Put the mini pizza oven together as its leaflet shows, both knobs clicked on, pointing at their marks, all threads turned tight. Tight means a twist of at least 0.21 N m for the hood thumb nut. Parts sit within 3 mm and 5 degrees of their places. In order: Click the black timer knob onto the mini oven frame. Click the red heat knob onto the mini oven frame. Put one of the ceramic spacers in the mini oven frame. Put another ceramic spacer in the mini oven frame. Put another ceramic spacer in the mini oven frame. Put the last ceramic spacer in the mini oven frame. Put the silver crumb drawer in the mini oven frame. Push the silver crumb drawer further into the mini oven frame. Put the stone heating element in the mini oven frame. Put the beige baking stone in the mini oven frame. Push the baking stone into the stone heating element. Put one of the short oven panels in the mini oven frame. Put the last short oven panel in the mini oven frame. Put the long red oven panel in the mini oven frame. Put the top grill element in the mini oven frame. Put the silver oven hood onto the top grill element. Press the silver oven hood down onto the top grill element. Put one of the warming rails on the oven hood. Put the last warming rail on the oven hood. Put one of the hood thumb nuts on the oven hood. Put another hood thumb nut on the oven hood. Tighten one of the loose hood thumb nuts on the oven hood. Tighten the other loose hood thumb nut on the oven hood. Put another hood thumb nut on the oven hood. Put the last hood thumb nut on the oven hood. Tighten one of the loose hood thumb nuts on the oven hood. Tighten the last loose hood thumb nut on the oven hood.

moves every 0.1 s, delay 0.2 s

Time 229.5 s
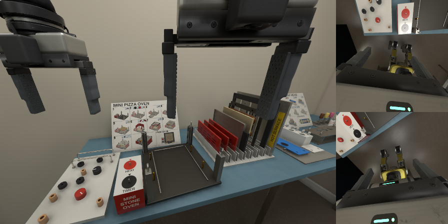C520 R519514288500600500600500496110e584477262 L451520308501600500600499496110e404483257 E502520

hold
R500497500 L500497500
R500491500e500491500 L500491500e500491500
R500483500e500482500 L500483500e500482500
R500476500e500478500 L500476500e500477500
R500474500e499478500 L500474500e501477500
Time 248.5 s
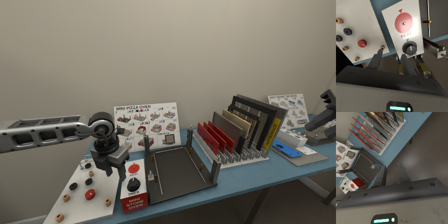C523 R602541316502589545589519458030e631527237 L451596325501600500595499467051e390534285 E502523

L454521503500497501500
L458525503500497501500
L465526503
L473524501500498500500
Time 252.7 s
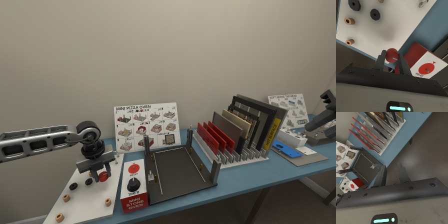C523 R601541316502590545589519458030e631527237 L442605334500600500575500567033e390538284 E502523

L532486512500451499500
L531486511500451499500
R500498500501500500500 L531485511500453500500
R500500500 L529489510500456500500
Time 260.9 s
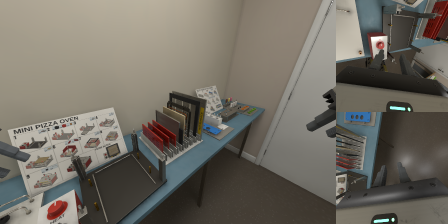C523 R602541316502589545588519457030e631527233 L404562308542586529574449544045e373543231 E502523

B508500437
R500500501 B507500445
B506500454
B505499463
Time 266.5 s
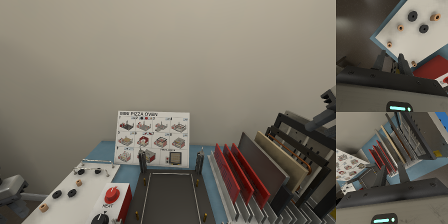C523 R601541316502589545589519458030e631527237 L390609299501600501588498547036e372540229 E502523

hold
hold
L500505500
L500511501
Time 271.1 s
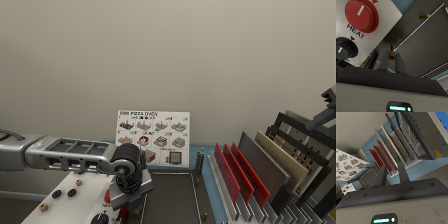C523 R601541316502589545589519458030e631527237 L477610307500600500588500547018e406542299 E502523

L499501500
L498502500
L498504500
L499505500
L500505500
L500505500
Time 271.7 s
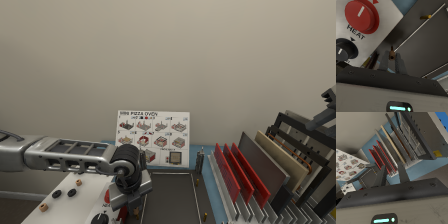C523 R601541316502589545589519458030e631527237 L476611307500600500588500547018e406542298 E502523

L500506500
L500506500
L500506500
L500506500
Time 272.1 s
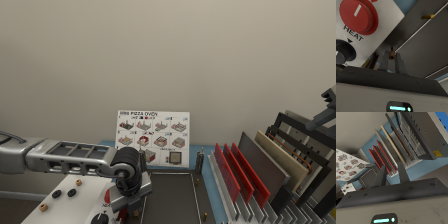C523 R601541316502589545589519458030e631527237 L476614307500600500588500547018e406544299 E502523

L500506500
L500505500
L500505500
L500506500
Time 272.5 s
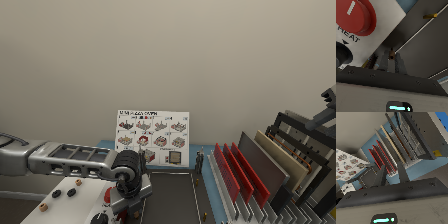C523 R601541316502589545589519458030e631527237 L476616307500600500588500547018e406545299 E502523

L500506500
L500506500
L500506500
L500505500
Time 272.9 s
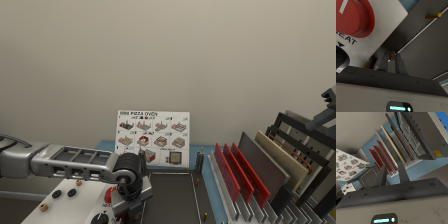C523 R601541316502589545589519458030e631527237 L476619307500600500588500547018e407546299 E502523

L500505500
L500506500
L500505500
L499504500
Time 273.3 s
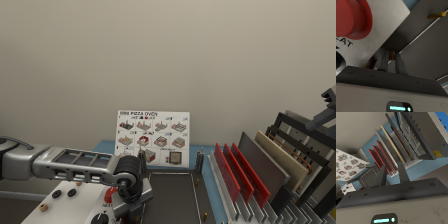C523 R601541316502589545589519458030e631527237 L476621307500600500588500547018e407548299 E502523

L499503500500500500510
hold
L500501500
hold
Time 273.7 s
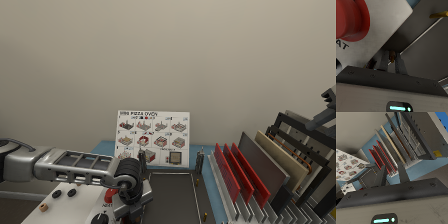C523 R601541316502589545589519458030e631527237 L476623307500600500588500547028e407548299 E502523

hold
hold
L500494500
L500487500
L500476500e497484500
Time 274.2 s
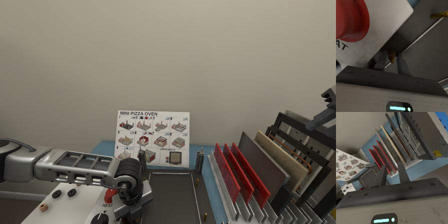C523 R601541316502589545589519458030e631527237 L476622307500600500588500547028e407548299 E502523

L500466500500500500507
L499457500
L497455501
L488462505
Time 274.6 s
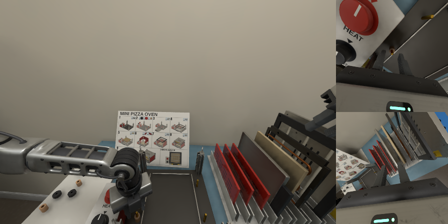C523 R601541316502589545589519458030e631527237 L476609307500600500588500547035e405541298 E502523

L477473510
L464486515
L456495519
L453499520
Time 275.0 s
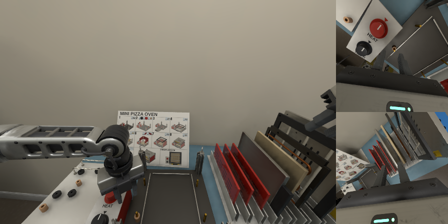C523 R601541316502589545589519458030e631527237 L467596311500600500588500547035e397535292 E502523

L453500520
L452501520
L451502521e483500476
L451505521e487501480
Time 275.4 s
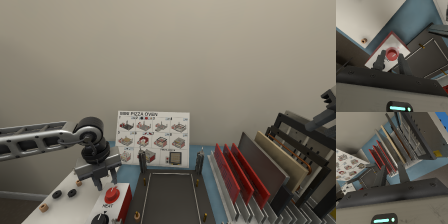C523 R601541316502589545589519458030e631527237 L444596321501600500588500547035e386537280 E502523

L452508520e490502483
L453512520
L453514520
L453516520
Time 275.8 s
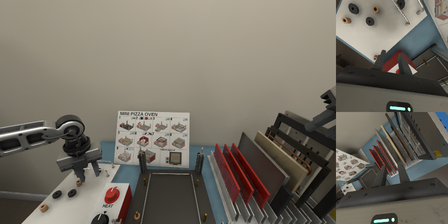C523 R601541316502589545589519458030e631527237 L426599329501600500588499547035e381537272 E502523

L455516519
L462517516
L470517513
L483514508
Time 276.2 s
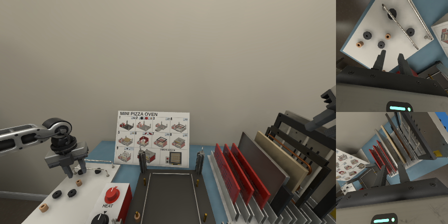C523 R601541316502589545589519458030e631527237 L407607337501600500588499547035e381540271 E502523

L493510504
L499505501
hold
L500500500
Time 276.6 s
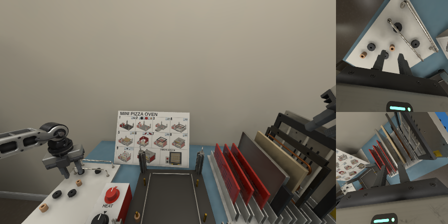C523 R601541316502589545589519458030e631527237 L402611340501600500588500547035e381541272 E502523

hold
L500501500
L501505500
L501510500500501501500
L501518500
L500524500
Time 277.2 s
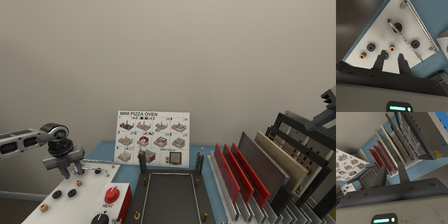C523 R601541316502589545589519458030e631527237 L402613340500600500588500547035e381542272 E502523

L500524500
L500520500
L500514500e502501503
L500507500
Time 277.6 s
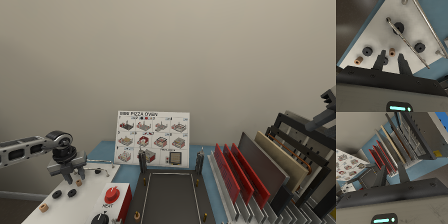C523 R601541316502589545589519458030e631527237 L403622340500600500589500546035e383545274 E502523

L500502500
hold
L500500500
L500500500500500500465
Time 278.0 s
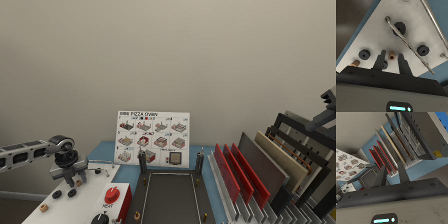C523 R601541316502589545589519458030e631527237 L402625340500600500589500546035e383545275 E502523

hold
hold
hold
hold
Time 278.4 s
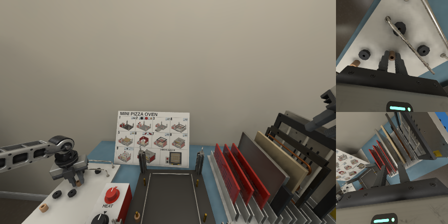C523 R601541316502589545589519458030e631527237 L402625340500600500589500546018e383545275 E502523

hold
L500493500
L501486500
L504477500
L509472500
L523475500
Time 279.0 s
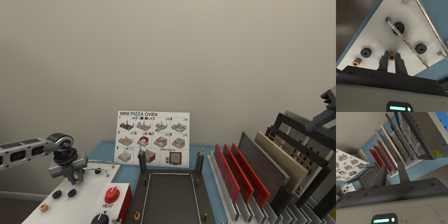C523 R601541316502589545589519458030e631527237 L403620340500600500589500546018e382543273 E502523

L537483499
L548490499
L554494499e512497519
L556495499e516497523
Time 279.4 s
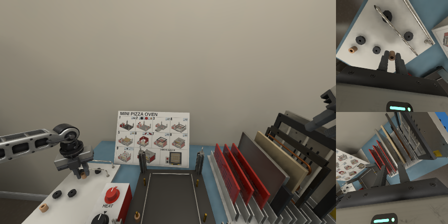C523 R601541316502589545589519458030e631527237 L417611339499600500589501546019e384541277 E502523

L556495498e518497524
L555495499e521497525
L554495499
L555495499
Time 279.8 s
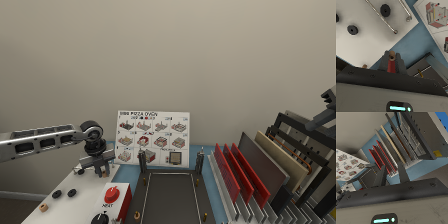C523 R601541316502589545589519458030e631527237 L441609338499600500589501546018e392539287 E502523

L555496498
L554497498
L551498499
L540503499
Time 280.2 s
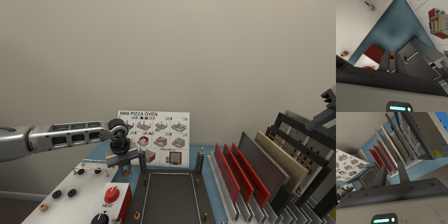C523 R601541316502589545589519458030e631527237 L468607337499600500589501546018e406540298 E502523

L526508499
L512510500
L503508500
L500505500
